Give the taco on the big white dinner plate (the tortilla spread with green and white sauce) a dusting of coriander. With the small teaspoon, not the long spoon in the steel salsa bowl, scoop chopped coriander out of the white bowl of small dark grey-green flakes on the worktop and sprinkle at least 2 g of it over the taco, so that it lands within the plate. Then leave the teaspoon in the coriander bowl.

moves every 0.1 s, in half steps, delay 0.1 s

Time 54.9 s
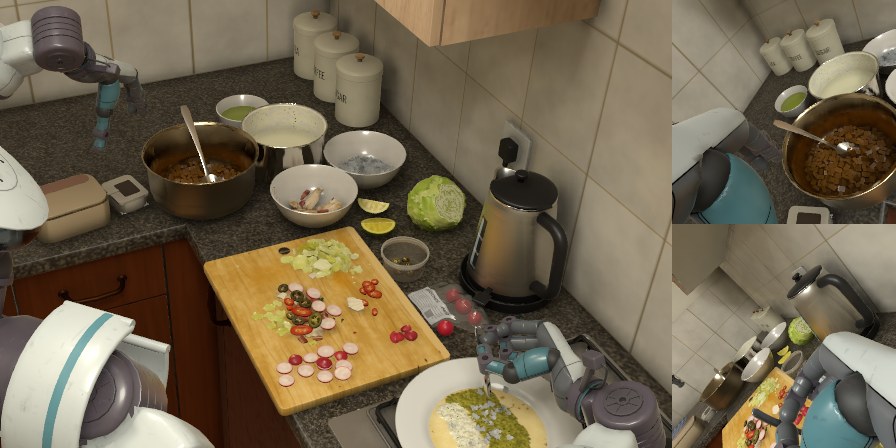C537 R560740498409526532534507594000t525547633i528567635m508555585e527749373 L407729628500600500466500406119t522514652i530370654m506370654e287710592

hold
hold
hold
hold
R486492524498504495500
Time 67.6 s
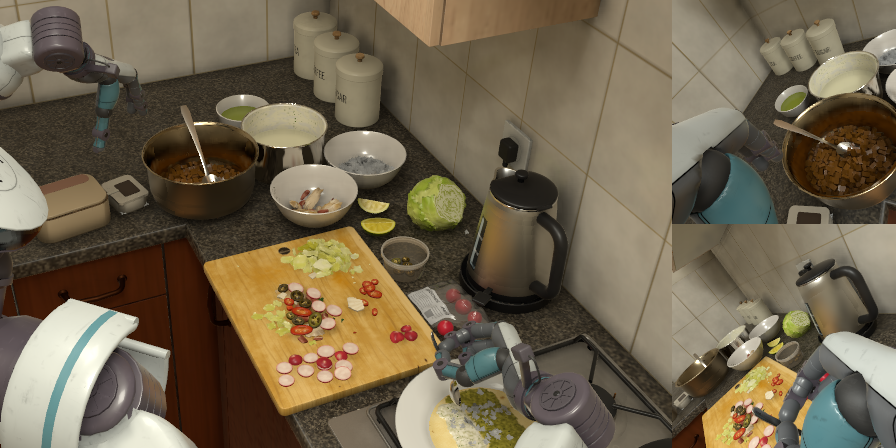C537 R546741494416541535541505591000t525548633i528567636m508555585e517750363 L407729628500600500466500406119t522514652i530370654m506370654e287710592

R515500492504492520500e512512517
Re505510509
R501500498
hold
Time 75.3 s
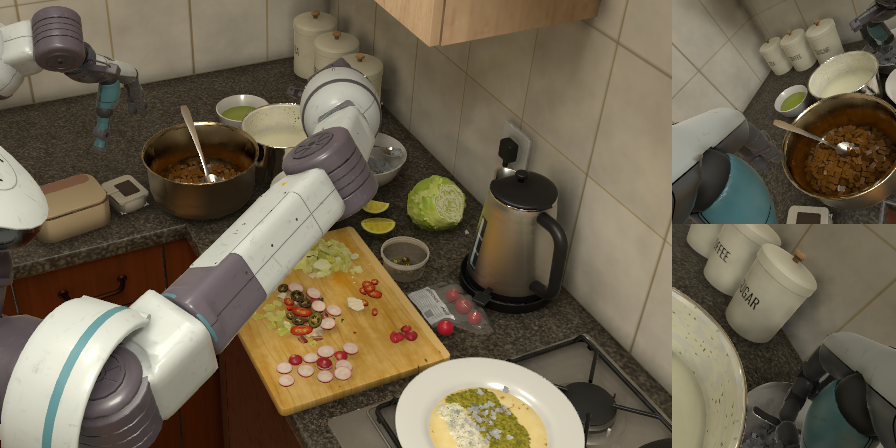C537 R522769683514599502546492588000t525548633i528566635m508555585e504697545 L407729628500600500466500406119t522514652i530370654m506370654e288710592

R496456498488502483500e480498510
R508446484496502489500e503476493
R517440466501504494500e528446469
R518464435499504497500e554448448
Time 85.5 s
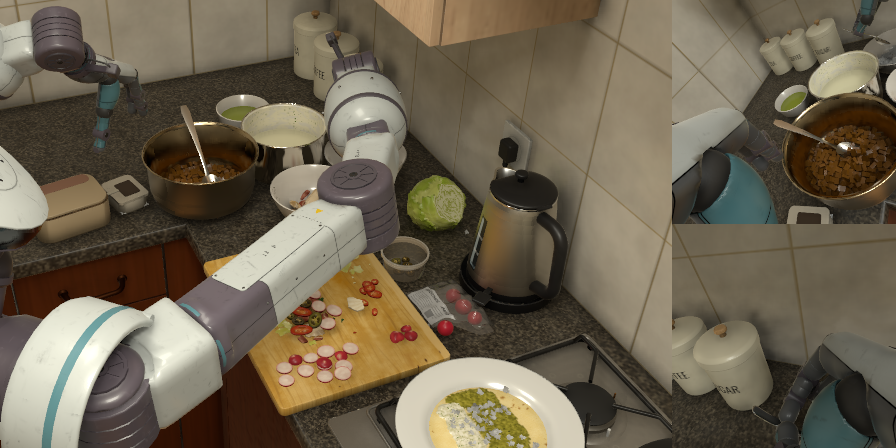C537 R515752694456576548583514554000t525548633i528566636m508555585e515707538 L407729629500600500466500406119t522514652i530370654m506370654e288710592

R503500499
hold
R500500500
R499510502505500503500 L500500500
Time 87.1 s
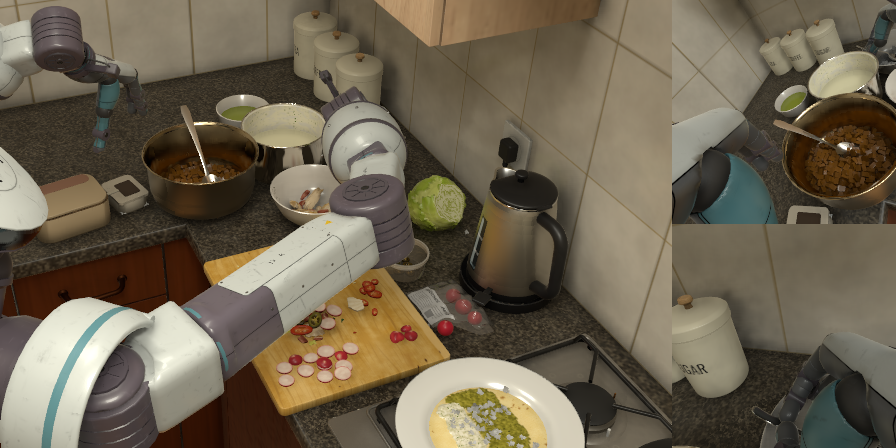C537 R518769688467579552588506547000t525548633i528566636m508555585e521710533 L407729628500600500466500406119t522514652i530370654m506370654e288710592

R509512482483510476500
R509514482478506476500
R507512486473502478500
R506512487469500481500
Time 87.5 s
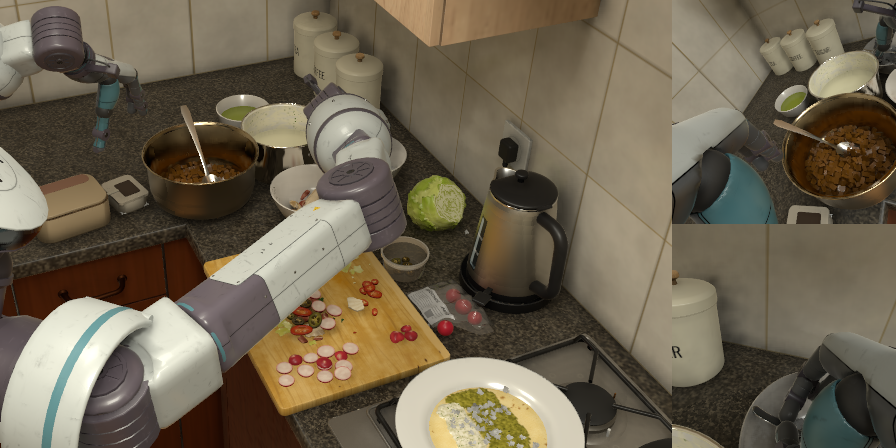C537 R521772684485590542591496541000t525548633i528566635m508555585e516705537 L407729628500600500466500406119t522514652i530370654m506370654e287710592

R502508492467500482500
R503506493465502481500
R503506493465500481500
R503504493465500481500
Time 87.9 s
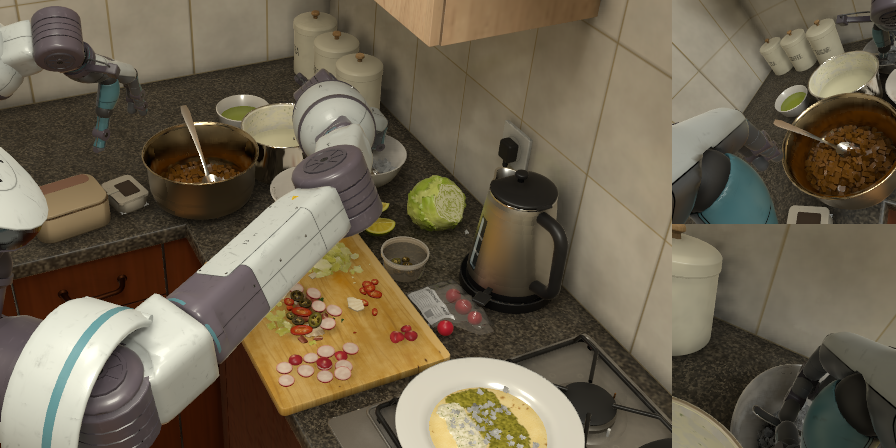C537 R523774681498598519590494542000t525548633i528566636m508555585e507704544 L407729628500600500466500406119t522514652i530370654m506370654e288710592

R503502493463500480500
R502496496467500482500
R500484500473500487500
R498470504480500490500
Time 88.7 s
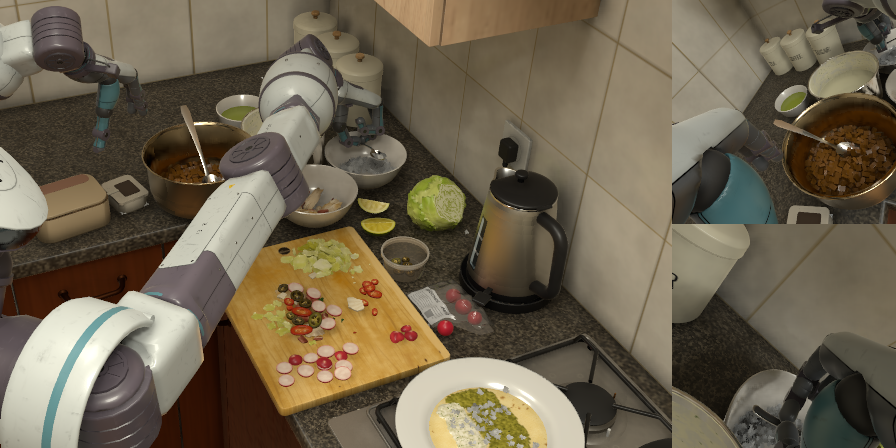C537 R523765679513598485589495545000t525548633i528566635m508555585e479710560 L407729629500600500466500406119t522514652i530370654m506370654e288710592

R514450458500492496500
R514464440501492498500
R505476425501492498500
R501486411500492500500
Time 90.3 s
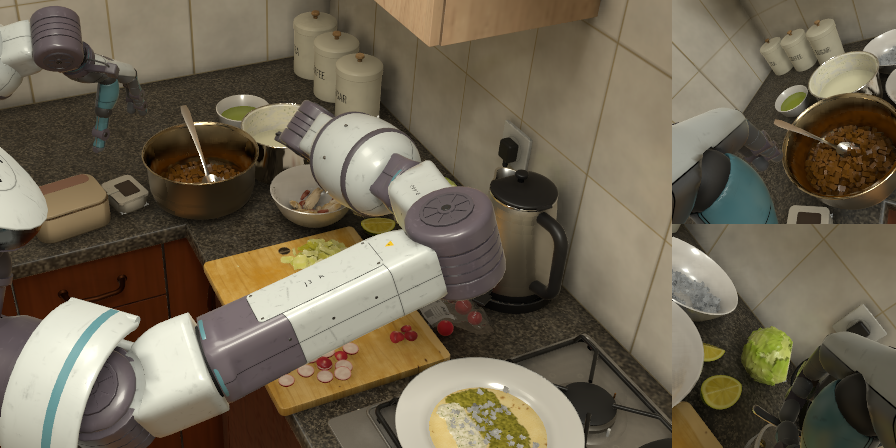C537 R528756601523597490575489566000t525548633i528566635m508555585e545685489 L407729628501600500466500406119t522514652i530370654m506370654e287710592

R512506384497494501500e542550385
R512506384497494501500
R514506384497494501500
R515508387498494504500e521558375
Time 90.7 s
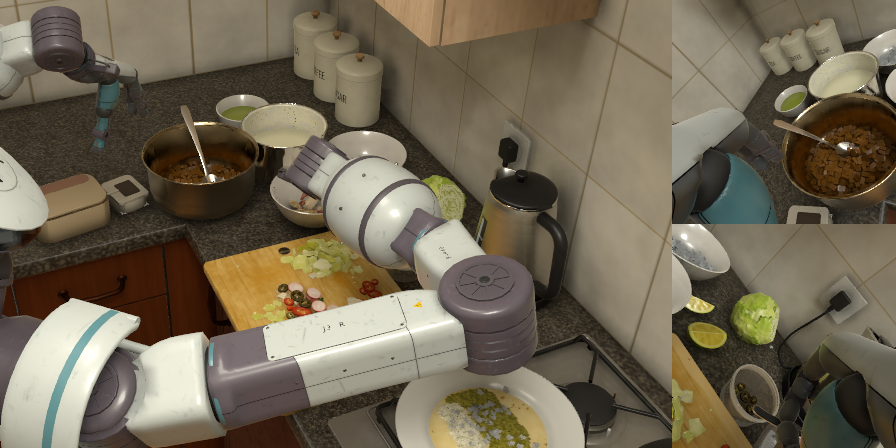C537 R531757573524597491571490570000t525548633i528566635m508555585e555696458 L407729628501600500466500406119t522514652i530370654m506370654e287711592

R516512385498494504500e514566371
R519514383498494504500
R518512384498494504500
R518514384499494506500
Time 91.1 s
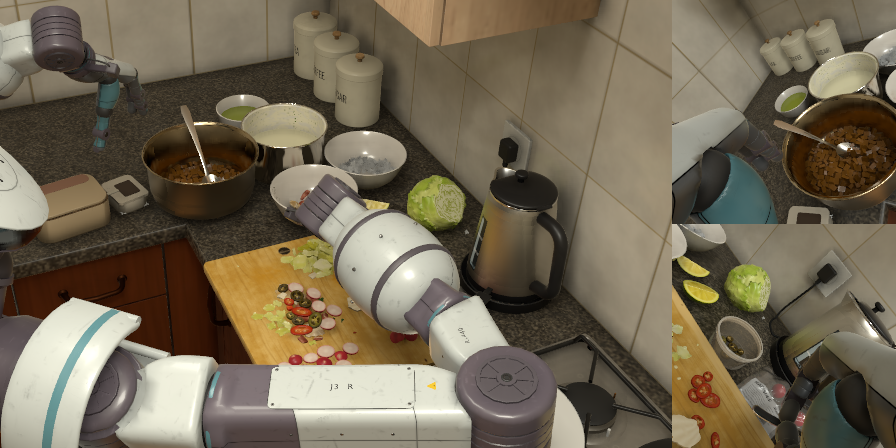C537 R534759552522597492568491573000t525548633i528566635m508555585e556707437 L407729628501600500466500406119t522514652i530370654m506370654e287710592

R517512386499494506500
R517510386500494509500
R514504393502494510500
R511496403504494511500
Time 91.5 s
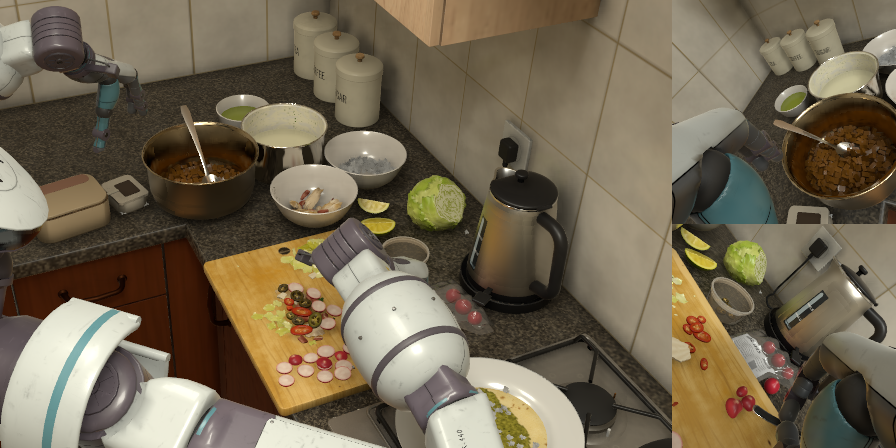C537 R537761529518598494564493576000t525548633i528566635m508555585e550721407 L407729628501600500466500406119t522514652i530370654m506370654e287711592

R511486414507494517500
R512480419513496524500
R513474426516496530500
R513472431520496532500e421544411
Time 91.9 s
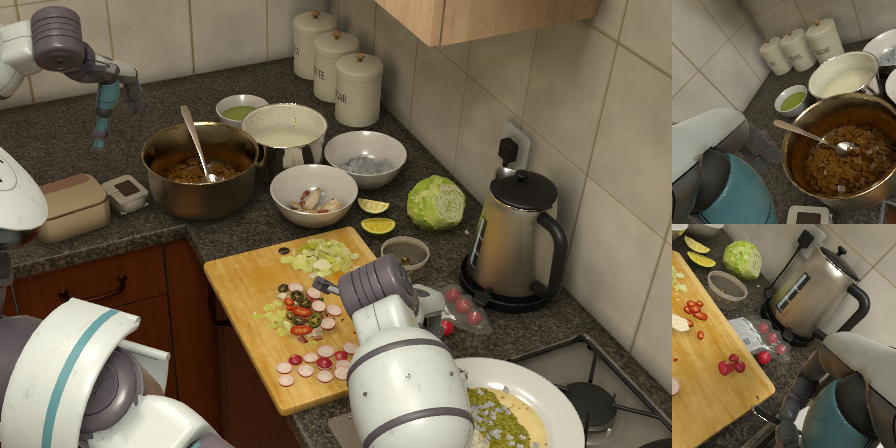C537 R539758511505600502562496578000t525548633i528566635m508555585e536735382 L407729628501600500466500406119t522514652i530370654m506370654e288711592

R514470440521496535500e429540426
R515470445521496535500e438542445
R516470452521496535500e445530453
R518472458521496535500e453510459
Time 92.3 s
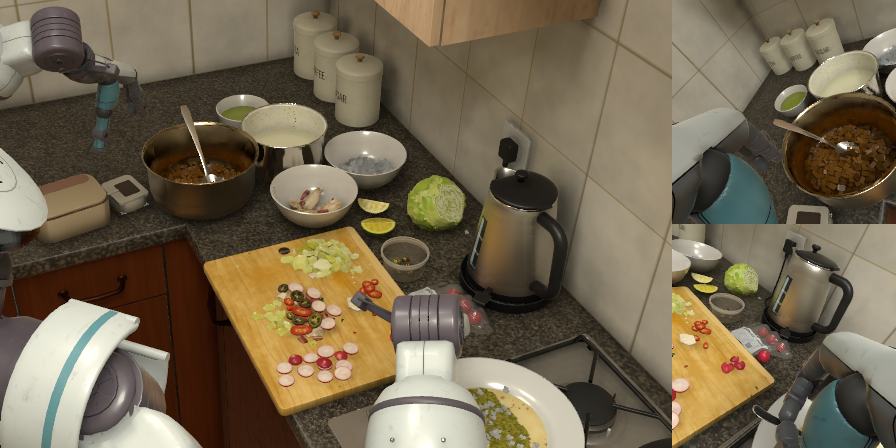C537 R540752499482597517560497580000t525548633i528566635m508555585e521745366 L407729628501600500466500406119t522514652i530370654m506370654e288711592

R518476462519494534500e465512472
R518476468519494534500e474526485
R516480472521492535500e475516483
R518486473521492535500e477502482
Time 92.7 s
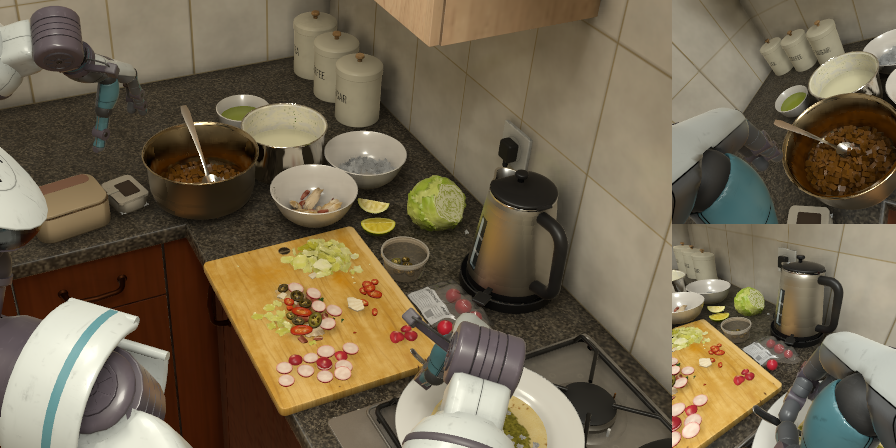C537 R543746492458586529557500582000t525548633i528566635m508555585e513749359 L407729628501600500466500406119t522514652i530370654m506370654e287710592

R519488474519492534500e485510490
R520490476520490532500
R521494479519488534500e499508502
R523496480517488535500e503492499
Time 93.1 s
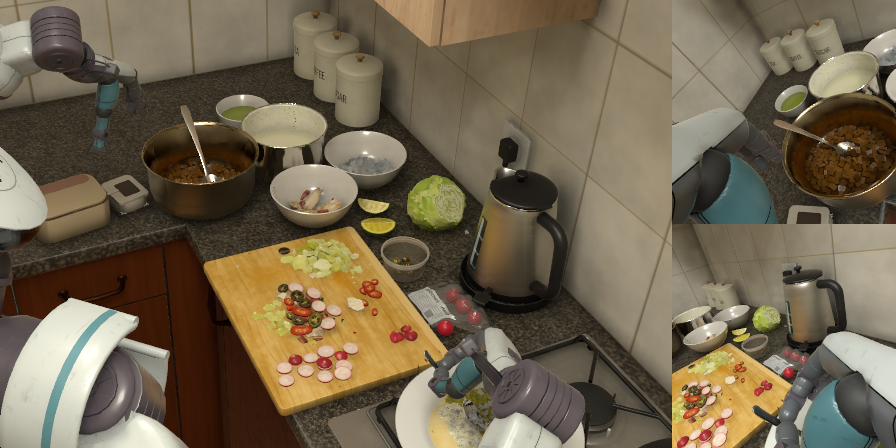C537 R546743487438569537551499586000t525548633i528566635m508555585e509752357 L407729628501600500466500406119t522514652i530370654m506370654e287710592

R526494479515488534500
R528494478513488533500
R529496481512486535500
R530498484512486535500
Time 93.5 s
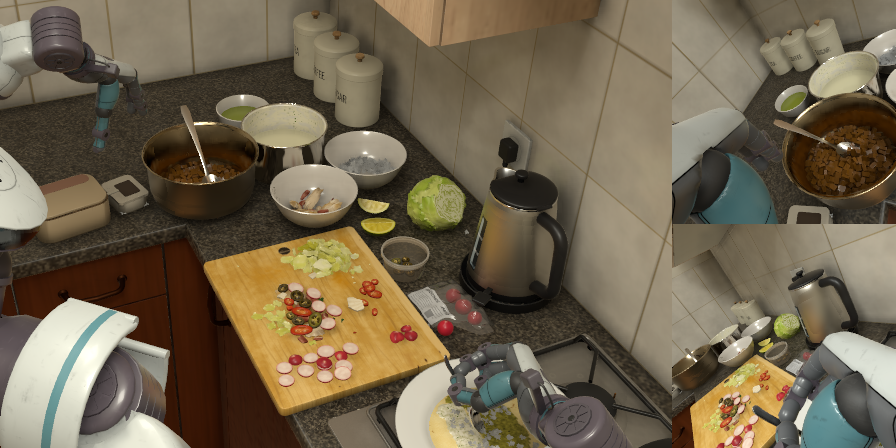C537 R551741483420547537543502590000t525548633i528566635m508555585e511752359 L407729628500600500466500406119t522514652i530370654m506370654e287710592

R527500486509486531500
R521500488506488525500e519510520
R512500493504494515500
hold
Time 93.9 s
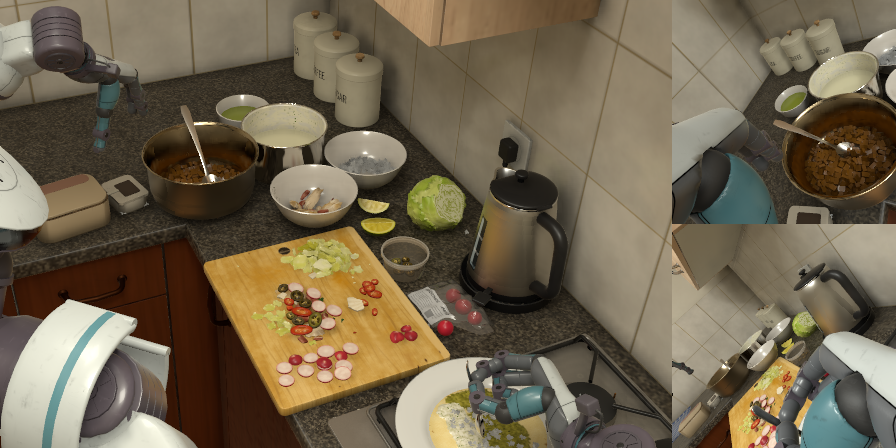C537 R556740479409527532534503594000t525548633i528566635m508555585e515754363 L407729628500600500466500406119t522514652i530370654m506370654e287710592

R500500500499498502500
hold
R500500500500500500500
R499500502
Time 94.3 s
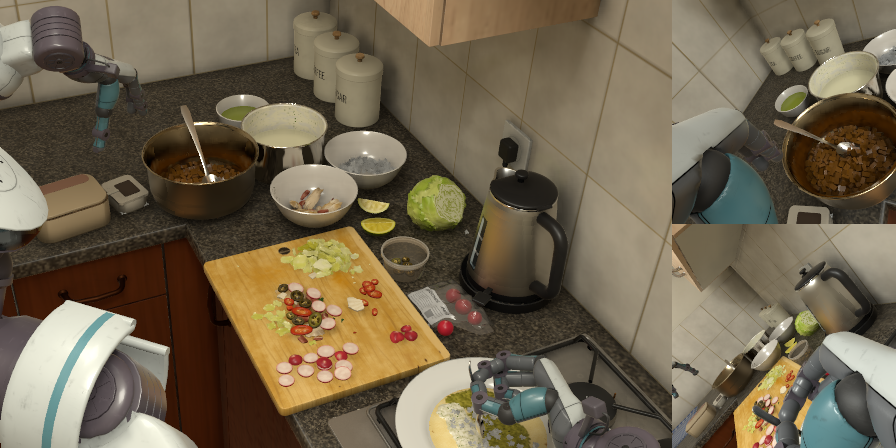C537 R556740479408526531533504594000t525548633i528566635m508555585e516754364 L407729628500600500466500406119t522514652i530370654m506370654e288711592

R489494519498502495500
R477486542496502489500
R464478569494502484500
R457476588494504481500e527476518
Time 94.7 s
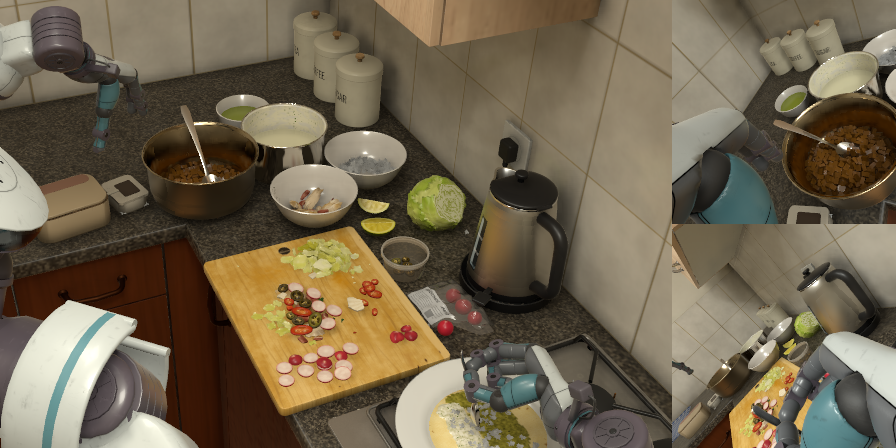C537 R553738485410531531534504594000t525548633i528566635m508555585e517753364 L407729628500600500466500406119t522514652i530370654m506370654e288711592

R456476599493506479500e533470523
R457478602492506480500e541464531
R459482602493506483500e543460534
R460488605494508486500e542460536
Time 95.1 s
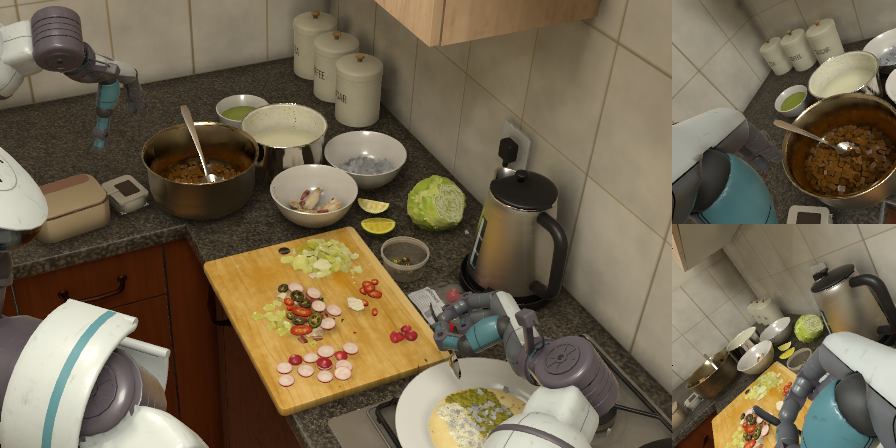C537 R544734506416545531537505593000t525548633i528566635m508555585e524746370 L407729628500600500466500406119t522514652i530370654m506370654e288710592

R462496606494508486500e545458544
R464500607494508488500e548454552
R468504607496508489500e547458558
R470504608495508491500
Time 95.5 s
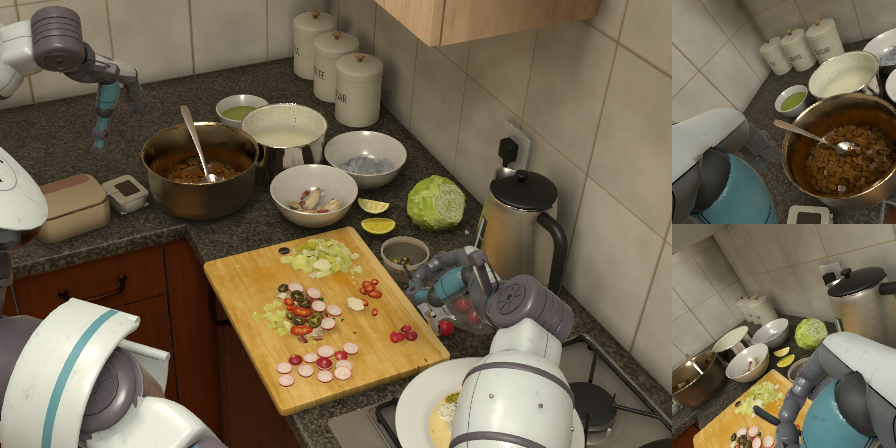C537 R536733528422553532542506591000t525548633i528566635m508555585e534736379 L407729628500600500466500406119t522514652i530370654m506370654e288710592

R471502610495508491500
R471506610495508491500
R474504609495508491500
R475504610495510491500
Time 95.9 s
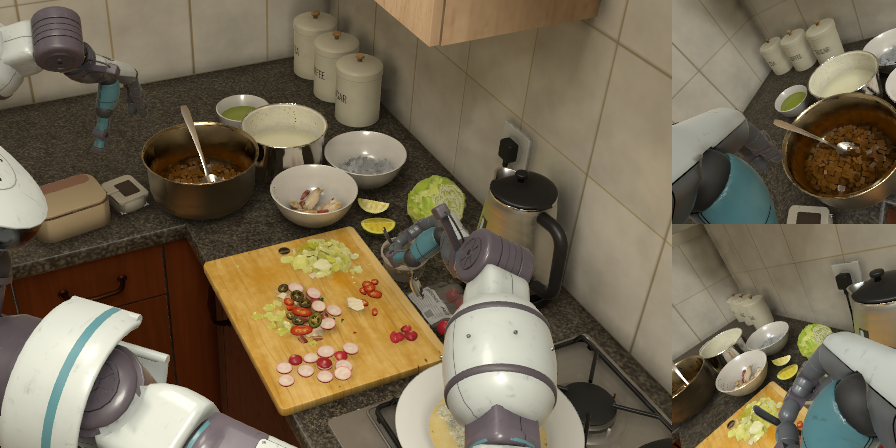C537 R531734551427559533546507589000t525548633i528566635m508555585e545726395 L407729628500600500466500406119t522514652i530370654m506370654e287710592

R477504611496510494500
R477504611496508494500
R479506612495508493500
R479504612496508494500
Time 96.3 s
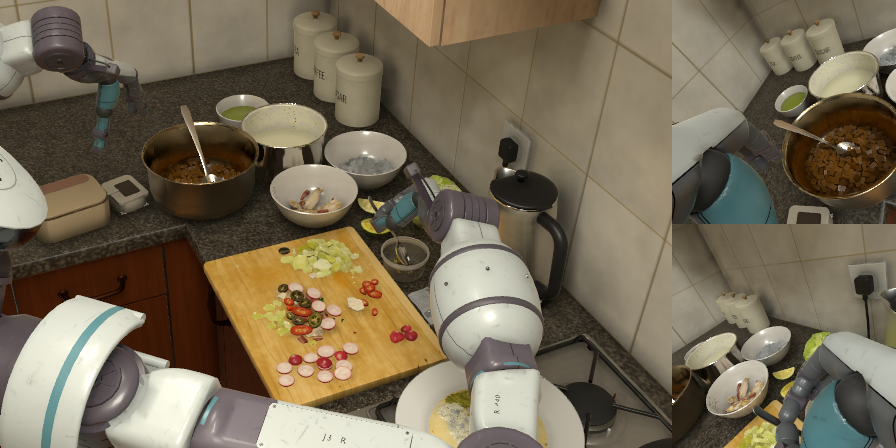C537 R526735574431564534550508586000t525548633i528566635m508555585e553717415 L407729628500600500466500406119t522514652i530370654m506370654e287710592

R480504610496508494500e514460609
R482504611496508494500
R483502612496510494500
R483504612496510494500
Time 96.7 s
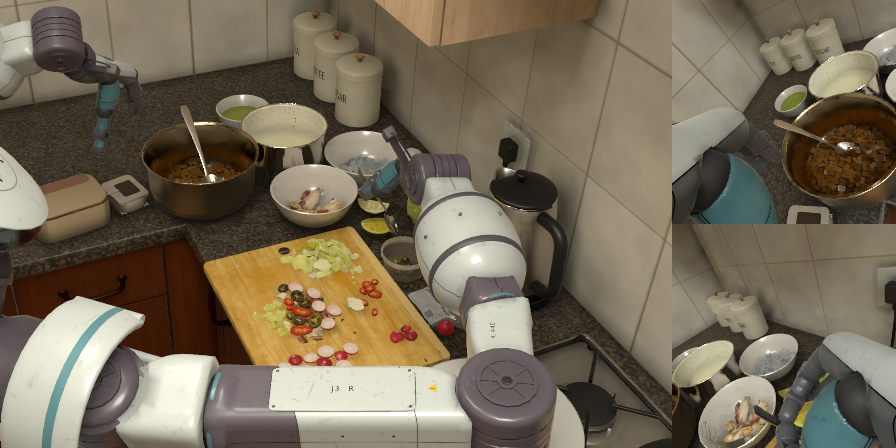C537 R522736597435568534554509584000t525548633i528566635m508555585e556708439 L407729628500600500466500406119t522514652i530370654m506370654e288710592

R483504612496508494500e492464614
R483504612497508496500e485462613
R485504613497508496500e480466610
R487504614497508496500
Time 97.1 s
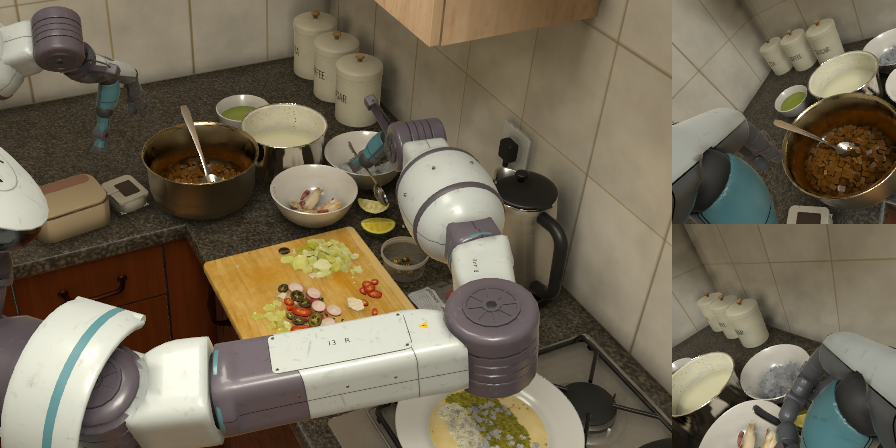C537 R518737620438570535558511581000t525548633i528566635m508555585e555701462 L407729628500600500466500406119t522514652i530370654m506370654e288711592

R488504612497508496500
R488504612497508496500e464484611
R490506613497508496500e458484611
R491508611499508497500e454488604
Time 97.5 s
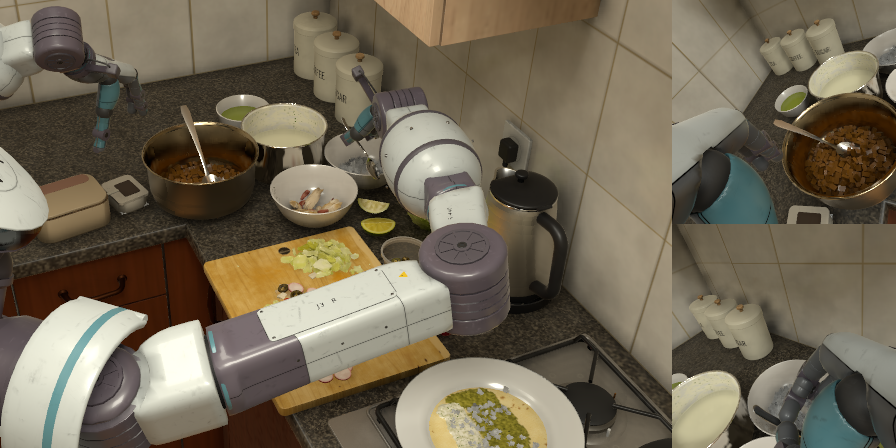C537 R515738646441572535562512578000t525548633i528566635m508555585e547697492 L407729628500600500466500406119t522514652i530370654m506370654e288711592

R491514609498508499500e449498604
R493520610498508499500e444510606
R496528609499508497500e440518602
R499536608501508498500e435528602
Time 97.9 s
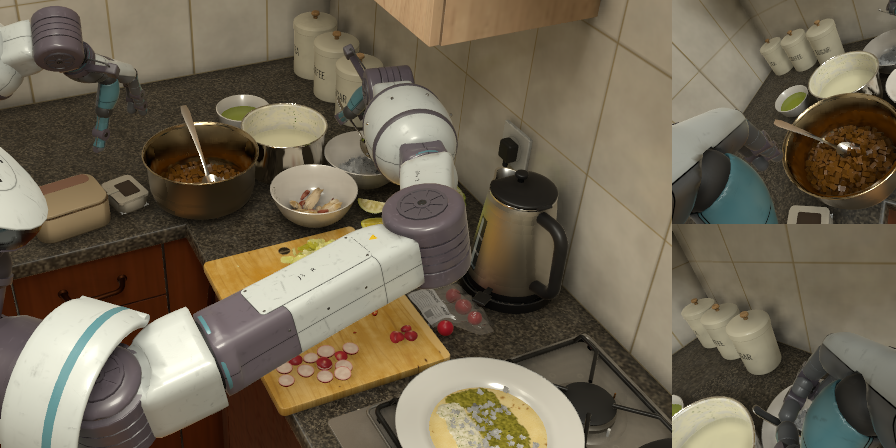C537 R514741666442573536564514575000t525548633i528566635m508555585e538698509 L407729628500600500466500406119t522514652i530370654m506370654e288710592

R499538604501506498500e427534600 Le500500500
R499538599500506500500e421536599
R500534582501506498500
R502528561501506498500
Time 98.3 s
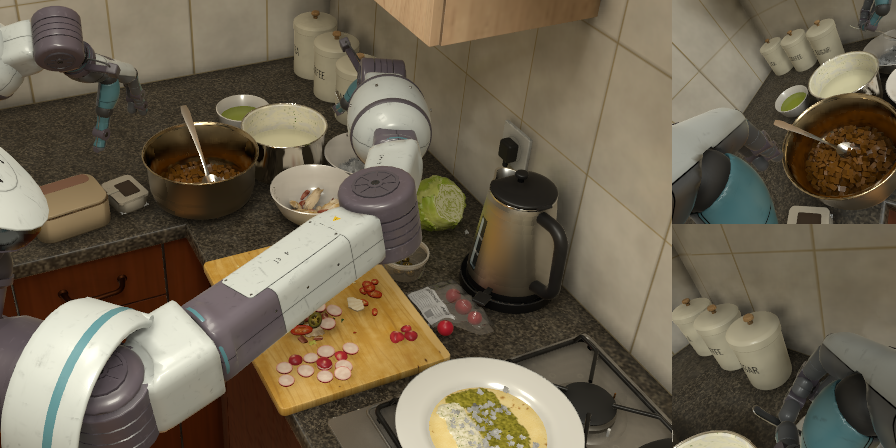C537 R513749687443573537566515574000t525548633i528566635m508555585e523705530 L407729628500600500466500406119t522514652i530370654m506370654e288711592

R503514535
hold
hold
hold
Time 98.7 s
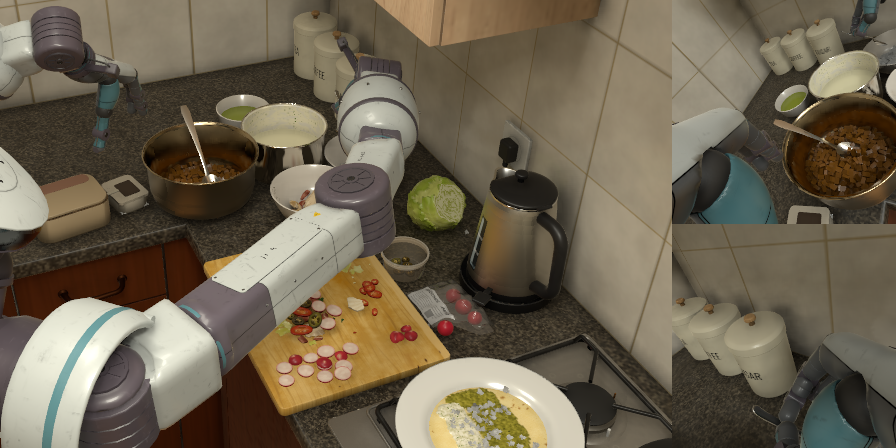C537 R513752694444574538568514572000t525548633i528566635m508555585e514709539 L407729629500600500466500406119t522514652i530370654m506370654e288711592

hold
R502502501
hold
R504502500
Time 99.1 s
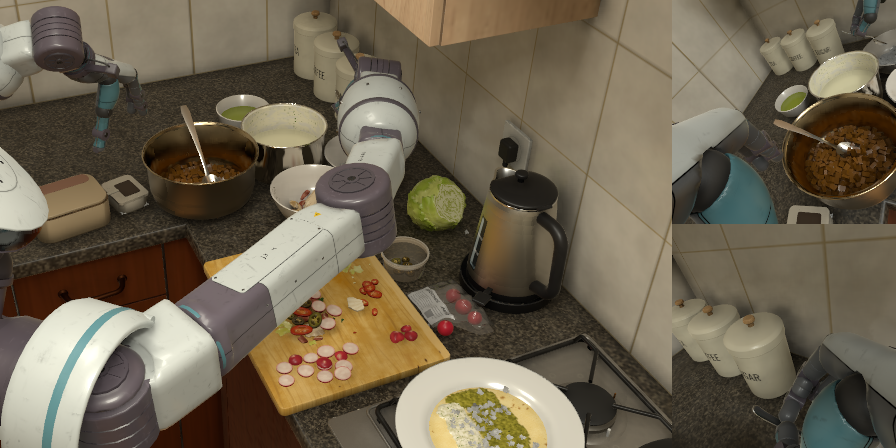C537 R513752694444574538568514572000t525548633i528566635m508555585e515709539 L407729628500600500466500406119t522514652i530370654m506370654e288711592

hold
R500500500
hold
hold
R503522499509498509500
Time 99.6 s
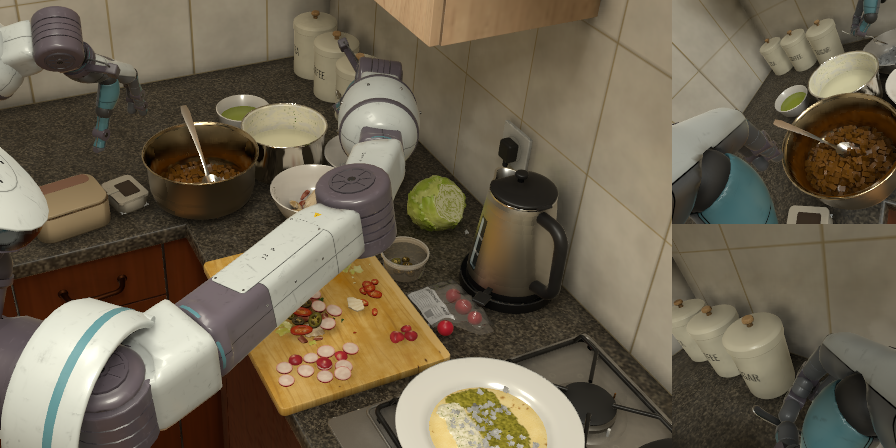C537 R514752694444574539568514572000t525548633i528566635m508555585e515709539 L407729628500600500466500406119t522514652i530370654m506370654e288711592

R506542496517496515500
R511554492515496514500
R510546494513498511500
R506538492506500505500
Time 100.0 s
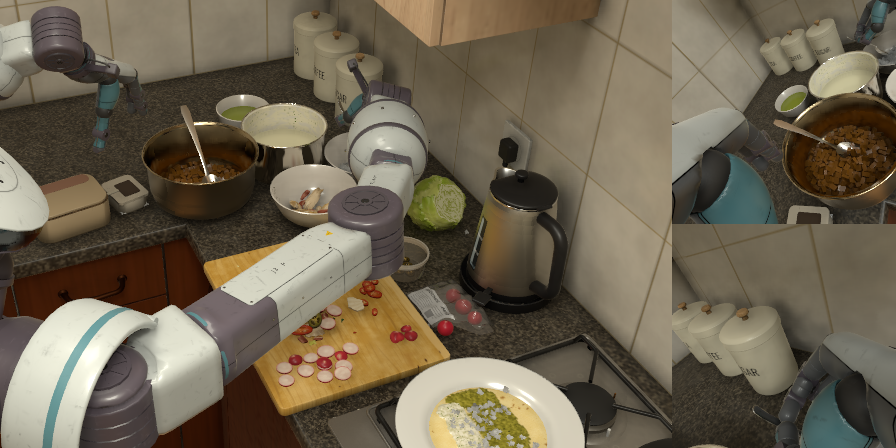C537 R515760693438566543565512575000t525548633i528566635m508555585e519717536 L407729628500600500466500406119t522514652i530370654m506370654e287711592

R505532489501504498500
R509518486496506489500e511474487
R509514482494510484500
R511508483493514477500
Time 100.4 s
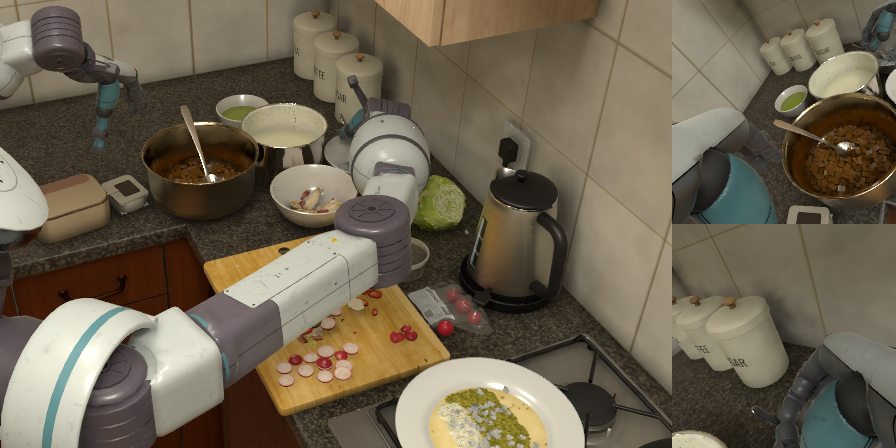C537 R517765691443568546569509572000t525548633i528566635m508555585e522716532 L407729628500600500466500406119t522514652i530370654m506370654e288710592

R508516484492516471500
R505514489490516466500
R503518490487514467500
R506514487488510470500e477456515 Le500500500
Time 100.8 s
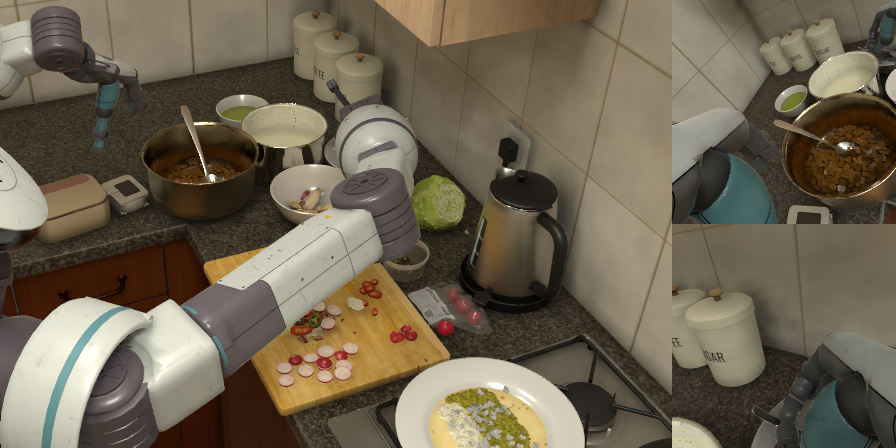C537 R519769688462580547576499564000t525548633i528566635m508555585e522706532 L407729628500600500466500406119t522514652i530370654m506370654e288711592

R511512486488506474500e480464513
R513508486483504476500e480478515
R507508490478502476500e475492524
R505508494475500474500
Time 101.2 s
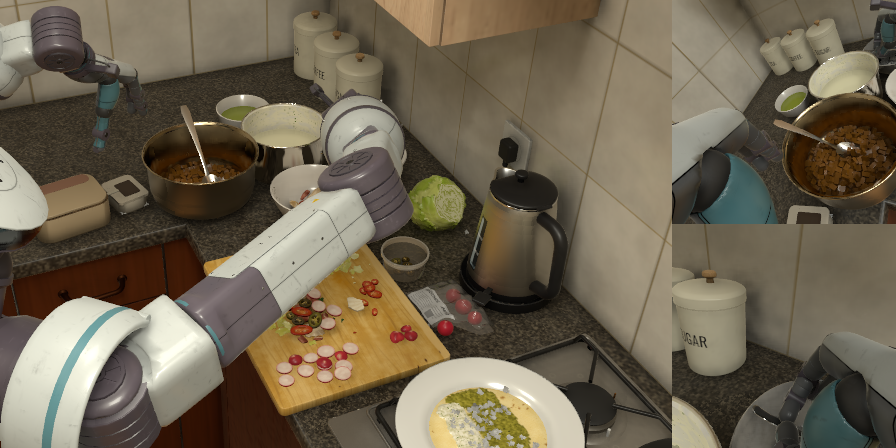C537 R522772685480590539578491562000t525548633i528566635m508555585e518699534 L407729628500600500466500406119t522514652i530370654m506370654e288711592

R506506496471500473500e464506534
R504506495471500473500
R504508495471500473500
R504504497471500473500
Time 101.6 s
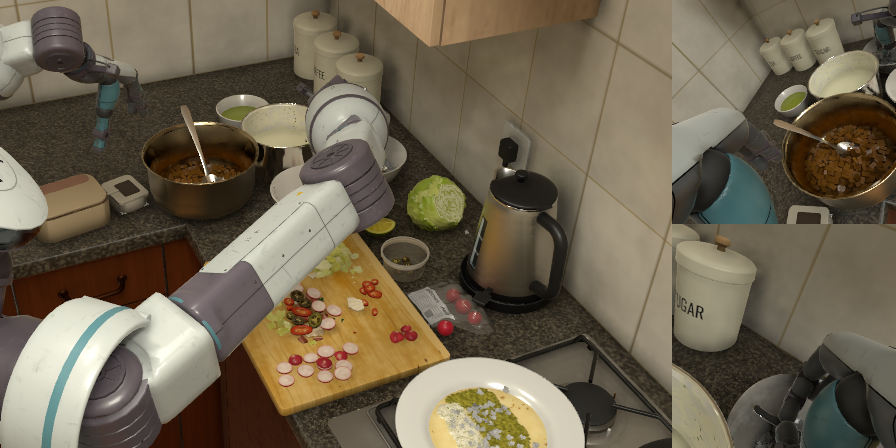C537 R524774683497598520576489564000t525548633i528566635m508555585e511700540 L407729628500600500466500406119t522514652i530370654m506370654e288711592

R502502496469500476500
R501492498471500482500
R499482502473500487500e444524537
R496470505478502490500
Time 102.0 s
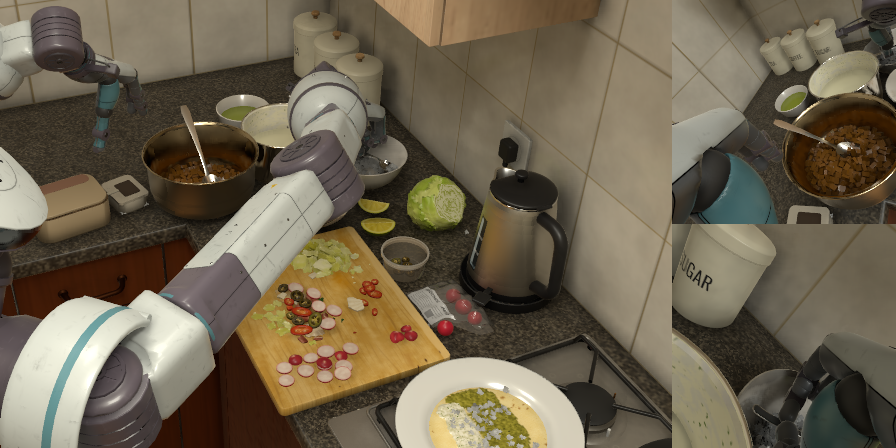C537 R525773681512599500574491566000t525548633i528566635m508555585e500701548 L407729628500600500466500406119t522514652i530370654m506370654e288711592

R495462506484502492500
R496446500490500493500
R502440487495498496500
R513440469500496496500
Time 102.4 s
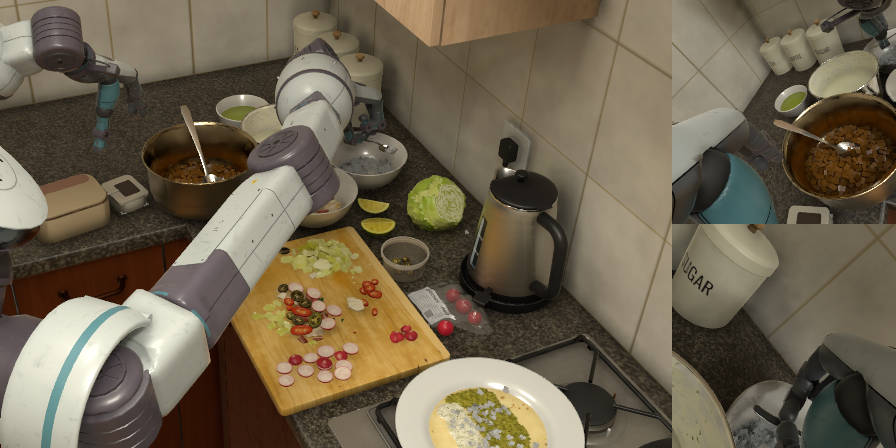C537 R524764681517598489574494567000t525548633i528566636m508555585e490703554 L407729629500600500466500406119t522514652i530370654m506370654e288711592

R518452449500496496500e565432445
R517466424502496496500e587426426
R507482403501496498500e596432413
R504490391500496500500e593440405
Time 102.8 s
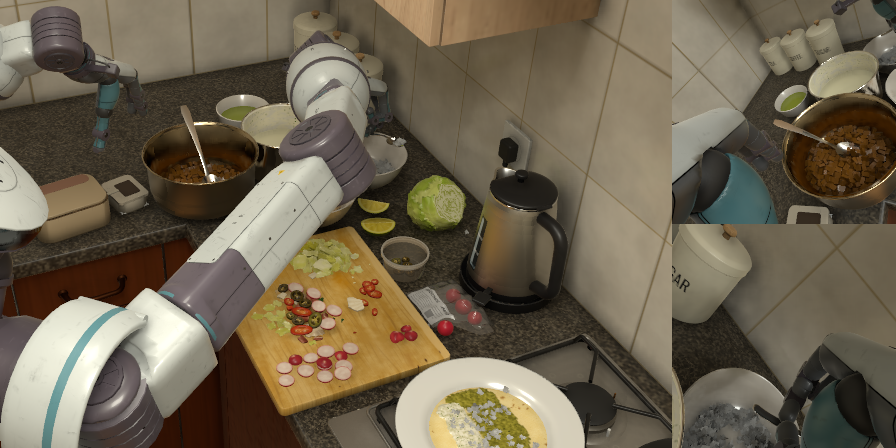C537 R528755669521597491572490569000t525548633i528566636m508555585e503690543 L407729629501600500466500406119t522514652i530370654m506370654e288711592

R503496388499496502500e592468402
R505496389e590490401
R508500388498498504500e579492405
R509502389496498503500
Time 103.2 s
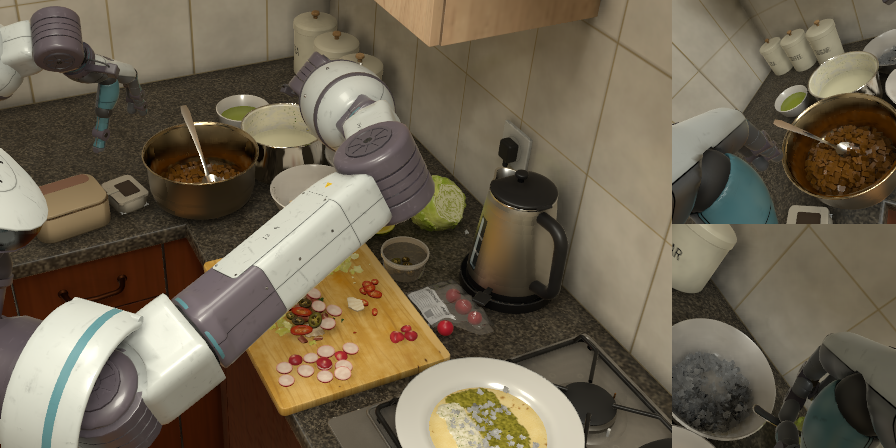C537 R528754646522597493570489571000t525548633i528566635m508555585e523681523 L407729628501600500466500406119t522514652i530370654m506370654e288711592

R510502387496496500500e571514403
R511504385e568522402
R516506385496498500500e559516402
R515506387496498500500e554524402
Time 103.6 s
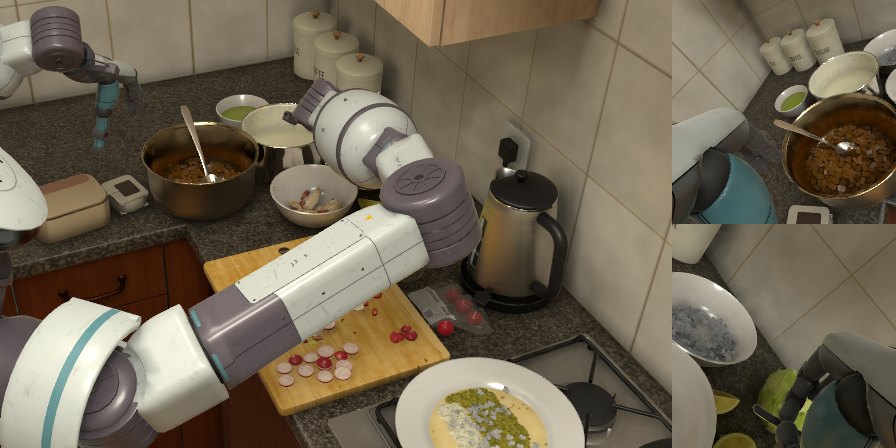C537 R531755622523597493568490572000t525548633i528566635m508555585e538683502 L407729628501600500466500406119t522514652i530370654m506370654e288711592

R512506388496496500500e552534396
R514510384
R517506386496498500500
R517506388496498500500
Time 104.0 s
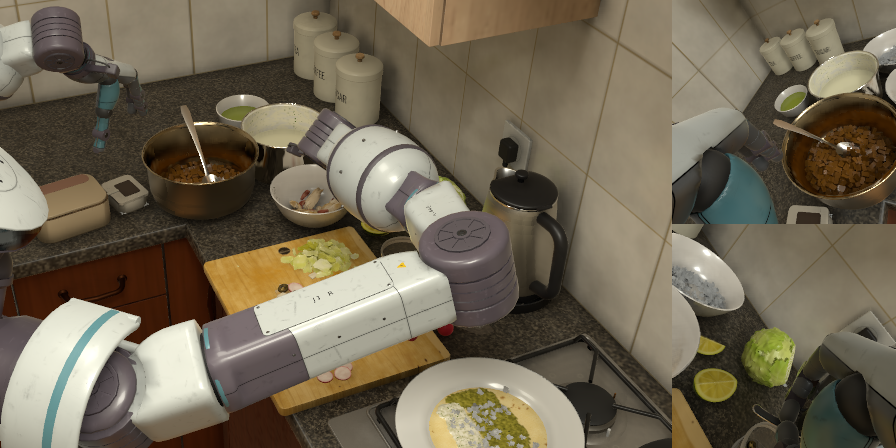C537 R533756598524597492566490574000t525548633i528566635m508555585e549689480 L407729628501600500466500406119t522514652i530370654m506370654e288711592

R517506388497496501500e530548388
R516508385
R518510384497498501500
R519510387
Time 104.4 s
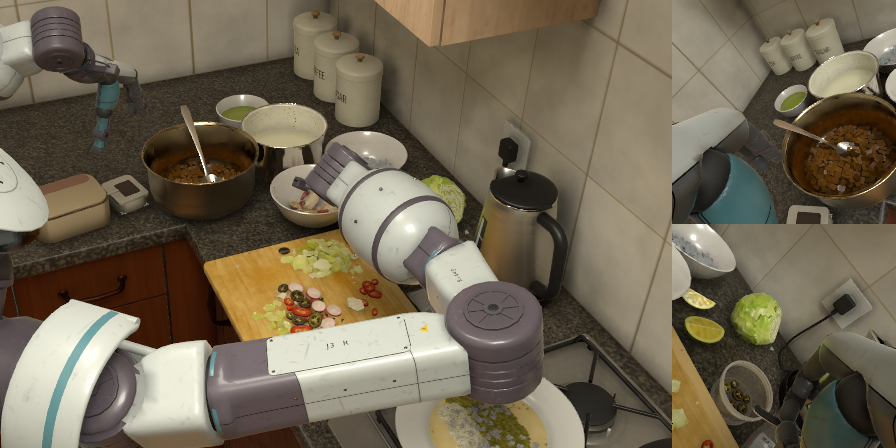C537 R537757575524597492564490576000t525548633i528566635m508555585e555698457 L407729628501600500466500406119t522514652i530370654m506370654e288711592

R519512387498498504500
R517512386497498505500
R520512385497498505500
R522514386499500506500
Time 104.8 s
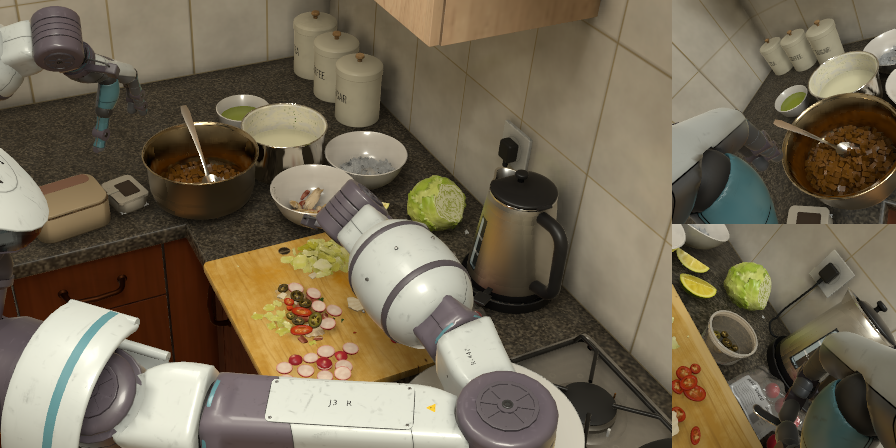C537 R540759551522597492563492577000t525548633i528566635m508555585e556710431 L407729628501600500466500406119t522514652i530370654m506370654e288711592

R521512388501498507500
R522506395502498510500
R522496404505496513500
R520486423511496523500e443548392
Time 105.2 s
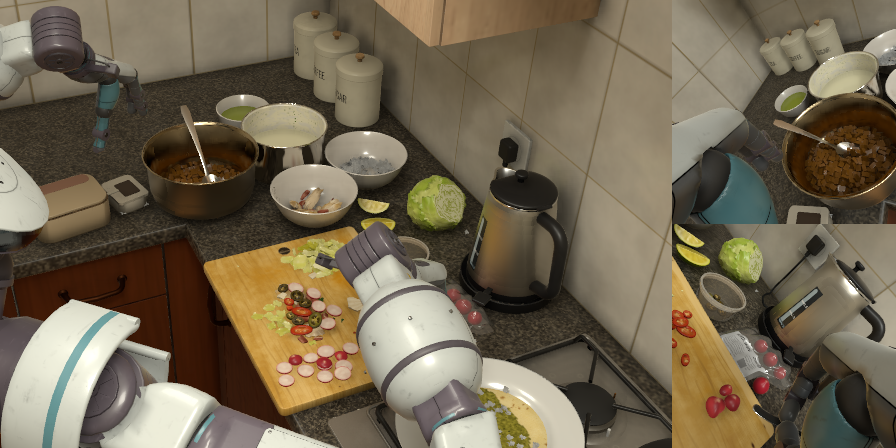C537 R544761529517598495562493578000t525548633i528566635m508555585e548725403 L407729628501600500466500406119t522514652i530370654m506370654e288711592

R519476438516496530500e442540403
R519470451520496532500
R517470460520496532500
R515472465519494534500e459524447
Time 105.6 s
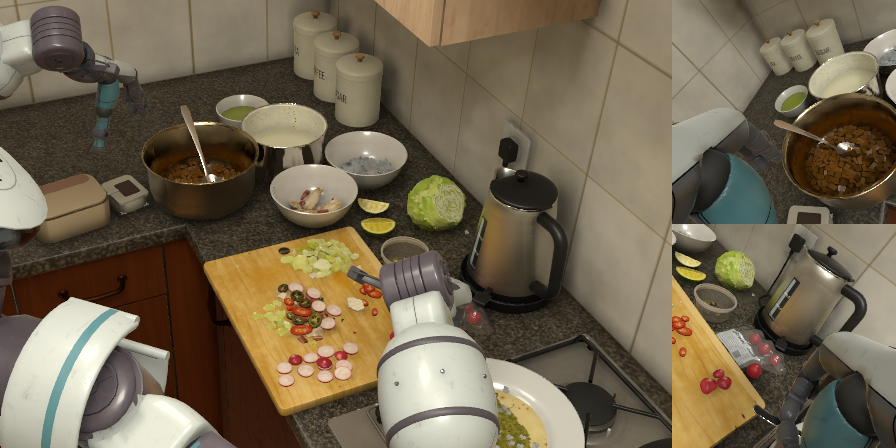C537 R547755516494599509560496580000t525548633i528566635m508555585e534737379 L407729628500600500466500406119t522514652i530370654m506370654e287711592

R516472468521494535500e461516452
R518472468521496535500e466520461
R519472469522496533500e470530474
R518476471520494532500e474524476
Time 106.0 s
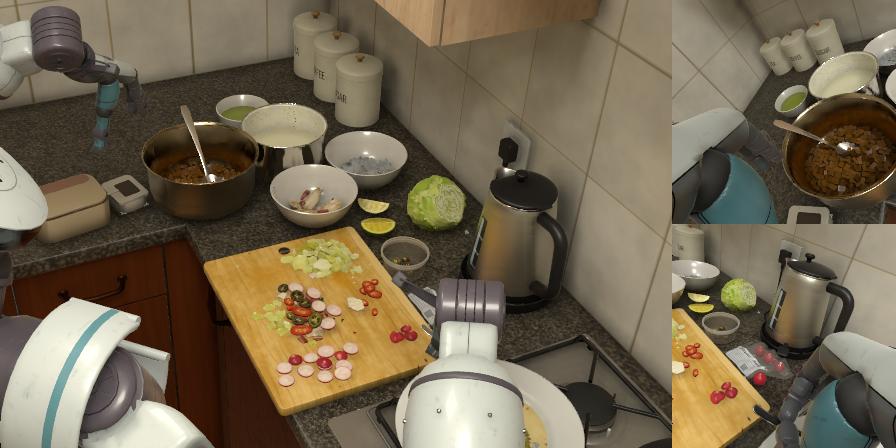C537 R549750510473594521558498582000t525548633i528566635m508555585e528739372 L407729628501600500466500406119t522514652i530370654m506370654e288711592

R519478474519492534500e478504476
R518484473519492534500
R517486475520492532500
R518490476520492532500
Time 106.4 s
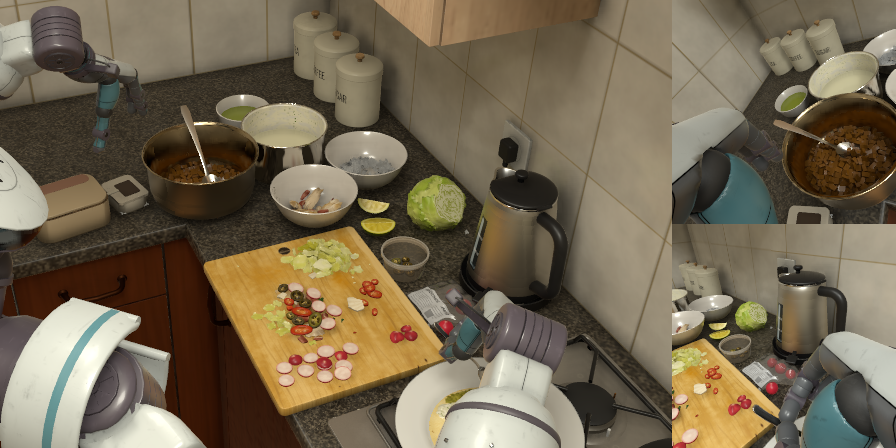C537 R552745505451581532554499584000t525548633i528566635m508555585e523743368 L407729628500600500466500406119t522514652i530370654m506370654e288711592

R520492476519490534500e491502491
R522494477517488533500
R524494478517488535500
R526494479515488534500
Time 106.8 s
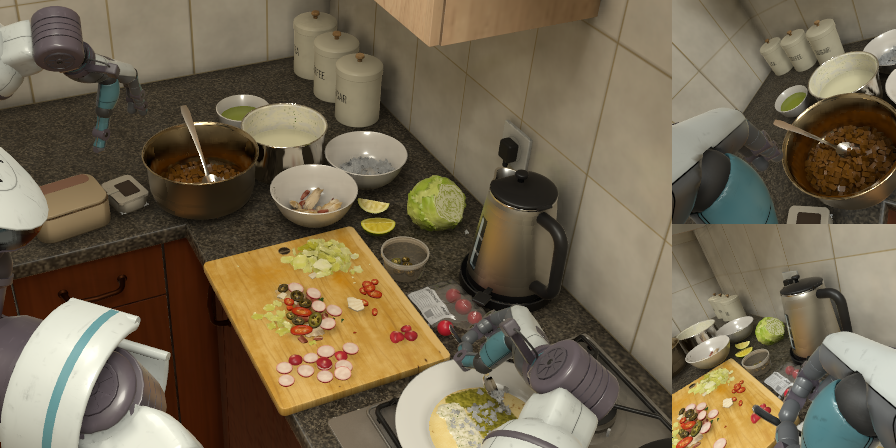C537 R556742500432562538547499588000t525548633i528566635m508555585e521745366 L407729628500600500466500406119t522514652i530370654m506370654e288711592

R527496480513488533500
R529498481512486535500
R530500484510486534500e520512527
R527500486508486529500
